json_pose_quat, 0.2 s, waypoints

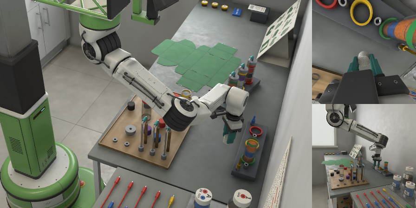R 821 223 894, 0 0 -100, 60 -80 0, 35. Base. Camera 938 -1058 2121, -26 71 -65, 92 38 6
{"arm": {"position": [0.821, 0.223, 0.894], "rotation": [0.002, 0.949, 0.315, -0.001], "gripper": 0.035}, "base": [0.000, 0.000, 0.000]}

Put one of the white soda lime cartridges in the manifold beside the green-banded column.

{"arm": {"gripper": 0.030}, "base": [0.000, 0.037, 0.000]}
